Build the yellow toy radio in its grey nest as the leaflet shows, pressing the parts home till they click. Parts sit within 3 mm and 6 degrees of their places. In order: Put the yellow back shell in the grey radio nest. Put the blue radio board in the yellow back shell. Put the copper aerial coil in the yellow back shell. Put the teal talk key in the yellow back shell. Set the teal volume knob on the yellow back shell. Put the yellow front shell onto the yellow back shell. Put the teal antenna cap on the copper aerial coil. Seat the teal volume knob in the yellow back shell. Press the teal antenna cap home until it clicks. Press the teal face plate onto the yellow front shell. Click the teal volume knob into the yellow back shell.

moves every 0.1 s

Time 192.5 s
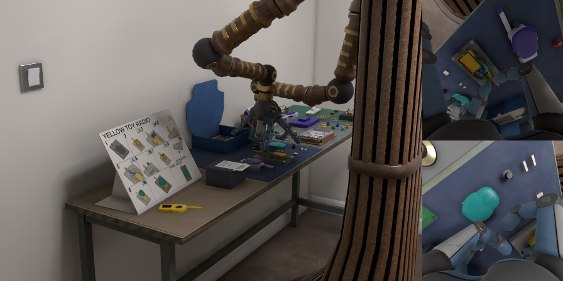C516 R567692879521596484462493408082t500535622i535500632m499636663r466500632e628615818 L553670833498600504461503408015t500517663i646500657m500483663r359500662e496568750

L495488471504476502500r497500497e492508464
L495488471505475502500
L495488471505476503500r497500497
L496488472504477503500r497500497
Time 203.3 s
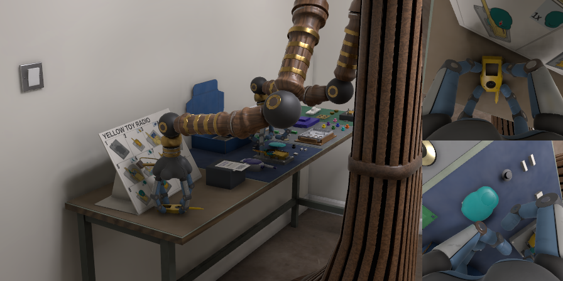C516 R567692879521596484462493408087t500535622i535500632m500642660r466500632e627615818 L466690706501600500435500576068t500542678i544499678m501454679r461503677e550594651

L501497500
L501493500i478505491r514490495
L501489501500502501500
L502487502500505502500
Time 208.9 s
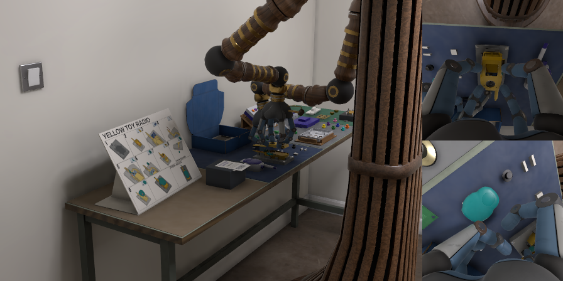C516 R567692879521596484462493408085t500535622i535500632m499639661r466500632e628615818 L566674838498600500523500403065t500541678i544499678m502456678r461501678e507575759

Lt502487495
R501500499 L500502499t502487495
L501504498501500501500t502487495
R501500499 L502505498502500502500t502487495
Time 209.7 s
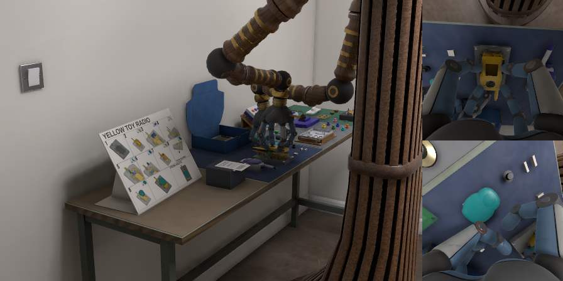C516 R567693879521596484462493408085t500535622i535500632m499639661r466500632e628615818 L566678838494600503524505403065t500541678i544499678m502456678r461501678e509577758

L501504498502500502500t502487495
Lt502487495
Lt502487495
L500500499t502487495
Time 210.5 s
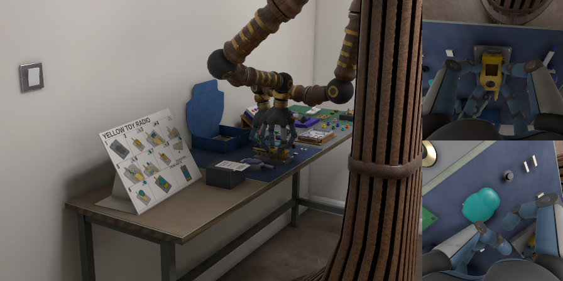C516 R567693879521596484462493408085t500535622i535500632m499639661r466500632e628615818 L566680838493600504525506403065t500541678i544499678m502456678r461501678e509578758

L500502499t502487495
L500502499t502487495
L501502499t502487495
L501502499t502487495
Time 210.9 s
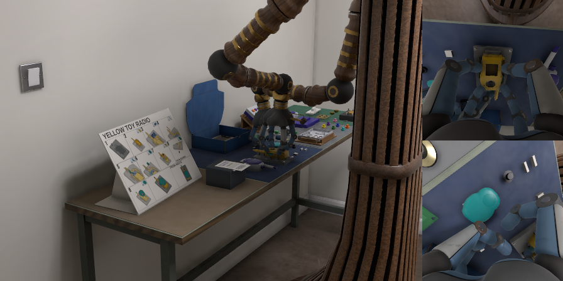C516 R567693879521596484462493408085t500535622i535500632m499639661r466500632e628615818 L566681838493600504525506403065t500541678i544499678m500456678r461501678e510579758

Lt502487495m491521492
Lt502487495
Lt502487495m492521492
Lt502487495
Lt502487495
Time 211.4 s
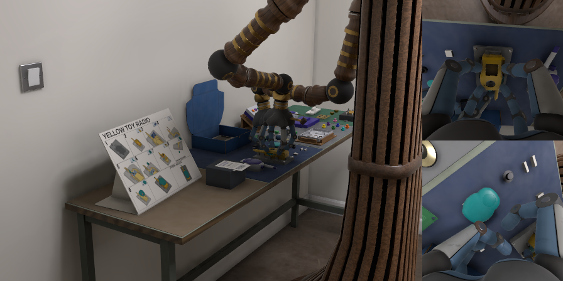C516 R567693879521596484462493408085t500535622i535500632m499639661r466500632e628615818 L566681838492600505525506403065t500541678i544499678m501456678r461501678e510579758

Lt502487495
Lt502487495
Lt502487495
Lt502487495
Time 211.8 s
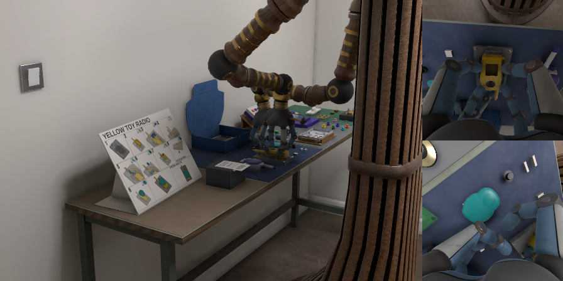C516 R567693879521596484462493408085t500535622i535500632m499639661r466500632e628615818 L566681838492600505525506403065t500541678i544499678m501456678r461501678e510579758

Lt502487495m493521492
Lt502487495
Lt502487495
Lt502487495
Lt502487495
Lt502487495
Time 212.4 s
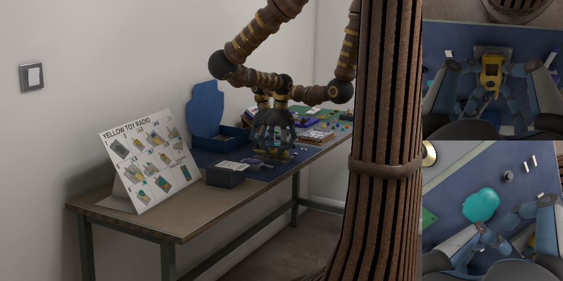C516 R567693879521596484462493408085t500535622i535500632m499639661r466500632e628615818 L566681838492600505525506403065t500541678i544499678m501456678r461501678e510579758

Lt502487495
Lt502487495
Lt502487495
Lt502487495m494521492
Lt502487495
Lt502487495
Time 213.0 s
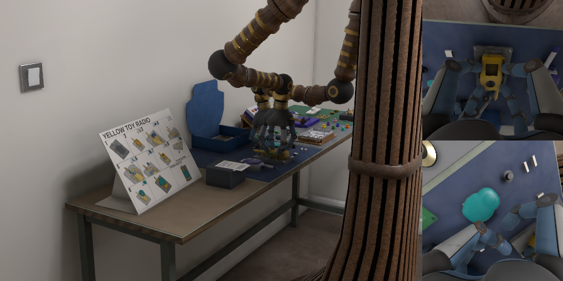C516 R567693879521596484462493408085t500535622i535500632m499639661r466500632e628615818 L566681838492600505525506403065t500541678i544499678m501456678r461501678e510579758

Lt502487495
Lt502487495
Lt502487495
Lt502487495
Lt502487495
Lt502487495
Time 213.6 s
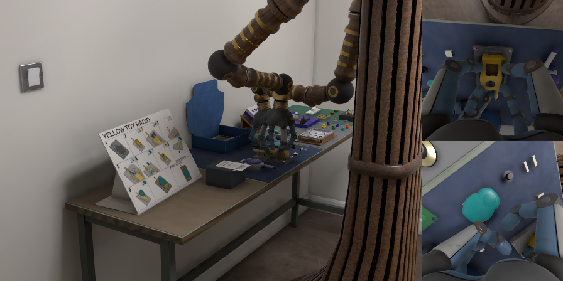C516 R567693879521596484462493408085t500535622i535500632m499639661r466500632e628615818 L566681838492600505525506403065t500541678i544499678m501456678r461501678e510579758

Lt502487495
Lt502487495m494521492
Lt502487495
Lt502487495m495521492
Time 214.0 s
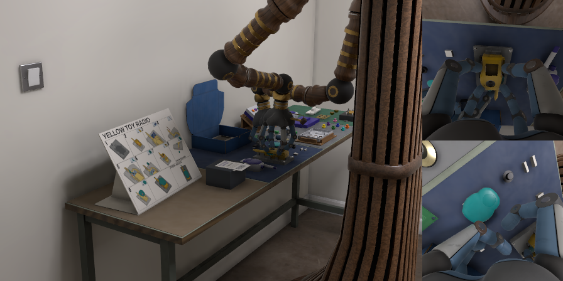C516 R567693879521596484462493408085t500535622i535500632m499639661r466500632e628615818 L566681838492600505525506403065t500541678i544499678m501456678r461501678e510579758

Lt502487495
Lt502487495
Lt502487495
Lt502487495
Lt502487495
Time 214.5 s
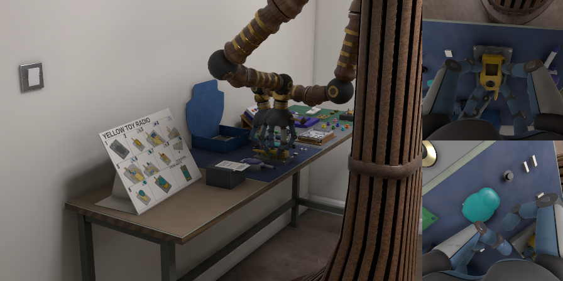C516 R567693879521596484462493408085t500535622i535500632m499639661r466500632e628615818 L566681838492600505525506403065t500541678i544499678m501456678r461500678e510579758

Lt502487495
Lt502487495
Lt502487495
Lt502487495
Lt502487495
Lt502487495
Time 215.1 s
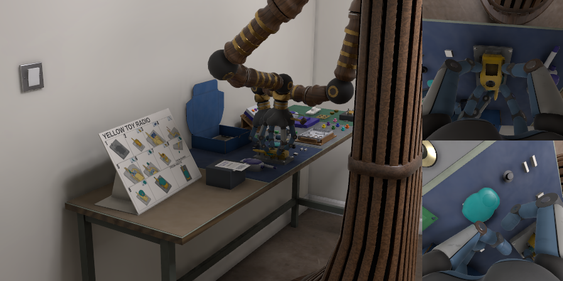C516 R567693879521596484462493408085t500535622i535500632m499639661r466500632e628615818 L566681838492600505525506403065t500541678i544499678m501456678r461500678e510579758

Lt502487495
Lt502487495
Lt502487495
Lt502487495
Lt502487495
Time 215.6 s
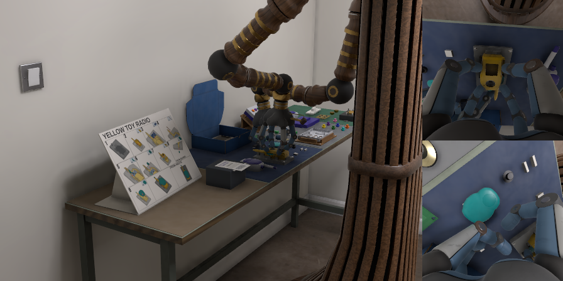C516 R567692879521596484462493408085t500535622i535500632m499639661r466500632e628615818 L566681838492600505525506403065t500541678i544499678m501456678r461500678e510579758

Lt502487495
Lt502487495
Lt502487495
Lt502487495
Lt502487495
Lt502487495
Lt502487495m495521492
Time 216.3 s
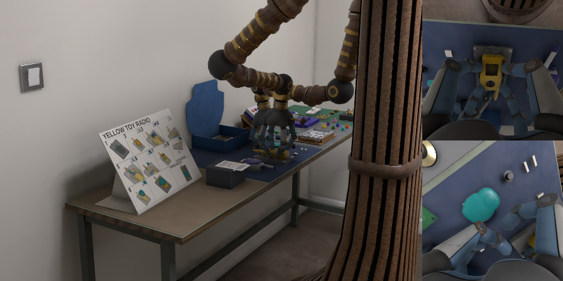C516 R567692879521596484462493408085t500535622i535500632m499639661r466500632e628615818 L566681838492600505525506403065t500541678i544499678m501456678r461500678e510579758

Lt502487495
L501501498t502487495
L501503498t502487495
L501504499t502487495
L501505499t502487495
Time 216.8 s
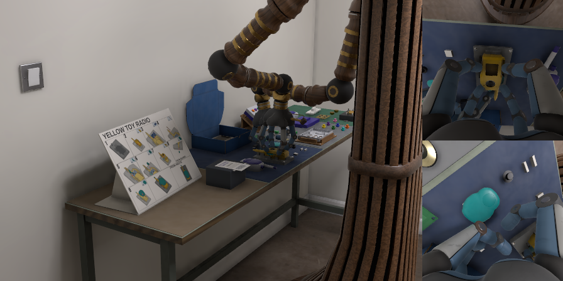C516 R567692879521596484462493408085t500535622i535500632m499639661r466500632e628615818 L566681838492600505525507403065t500541678i544499678m502456678r461500678e510579758

Lt502487495r514489494
L501505498t502487495
Lt502487495
Lt502487495
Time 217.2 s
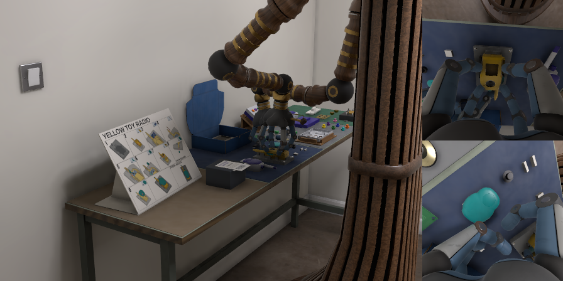C516 R567693879521596484462493408085t500535622i535500632m499639661r466500632e627615818 L566681838492600505525507403065t500541678i544499678m502456678r461500678e510579758

R501499499 Lt502487495
Lt502487495
Lt502487495
L501503498t502487495
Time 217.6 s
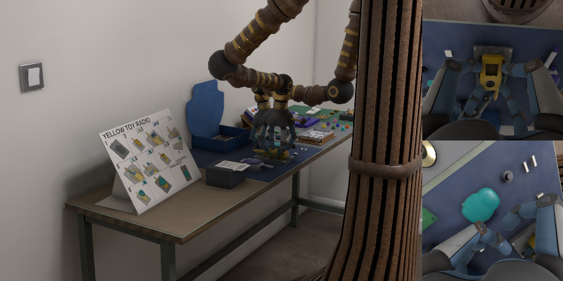C516 R567692879521596484462493408085t500535622i535500632m499639661r466500632e628615818 L566681838492600505525507403065t500541678i544499678m502456678r461500678e510579758

L501502498t502487495i477511490
L501501498t502487495
L501500498t502487495
L501500498500499500500t502487495
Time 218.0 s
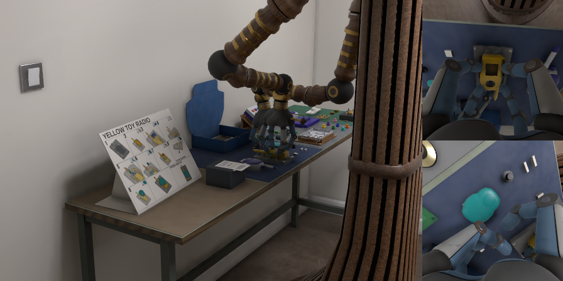C516 R567693879521596484462493408085t500535622i535500632m499639661r466500632e628615818 L566681838492600505525506403065t500541678i544499678m502456678r461500678e510579758

Lt502487495
Lt502487495m495521492
L501500499500499500500t502487495
Lt502487495
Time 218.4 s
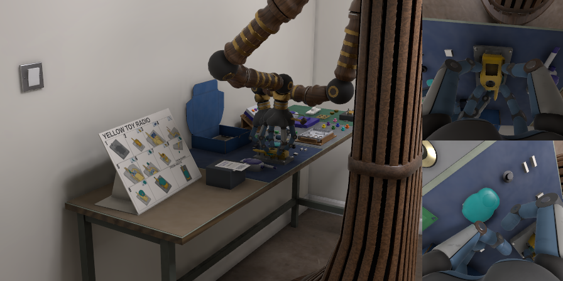C516 R567692879521596484462493408085t500535622i535500632m499639661r466500632e628615818 L566681838492600505526507404065t500541678i544499678m502456678r461500678e510579757

Lt502487495
Lt502487495
Lt502487495
Lt502487495
L501502498t502487495e500498503
L501503498t502487495
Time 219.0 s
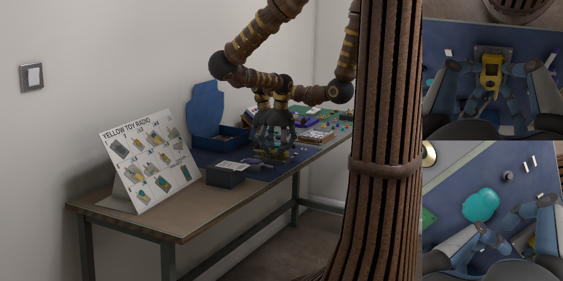C516 R567692879521596484462493408085t500535622i535500632m499639661r466500632e628615818 L566681838492600505527507404065t500541678i544499678m502456678r461500678e510579758

L501504499t502487495
Rm500501499 L501505499t502487495
Lt502487495m496521492
Lt502487495
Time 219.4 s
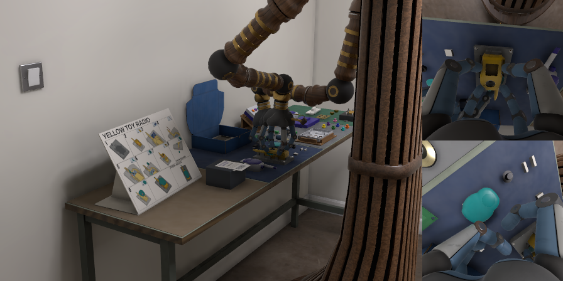C516 R567692879521596484462493408085t500535622i535500632m499639661r466500632e628615818 L566681838492600505526507404065t500541678i544499678m502456678r461500678e510579758

Lt502487495
Lt502487495
L501506498t502487495
L501508498t502487495
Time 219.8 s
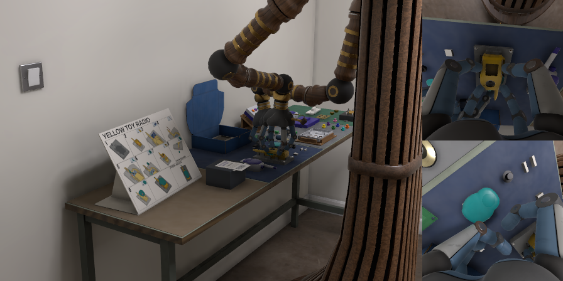C516 R567692879521596484462493408085t500535622i535500632m499639661r466500632e628615818 L566681838492600505526507404065t500541678i544499678m502456678r461500678e510579758

L501510498i478501492m498521492r518500492
L501511498
L501511498
Rm500501499
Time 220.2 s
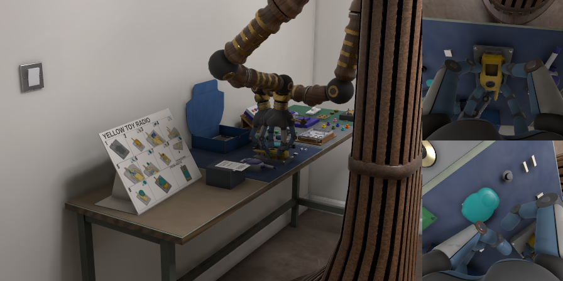C516 R567692879521597484462493408085t500535622i535500632m499639661r466500632e628615818 L566682838492600506526507404065t500540677i544498678m501456678r463503677e510579758

L501511499
hold
hold
L501511498499499500500
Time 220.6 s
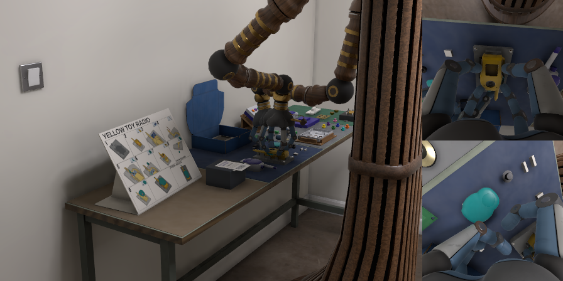C516 R567692879521596484462493408085t500535622i535500632m499639661r466500632e627615818 L566682838492600505525507404065t500541677i544498678m501456677r463503677e510579758

L501511498499500500500
hold
L501511499499500500500
L501508498
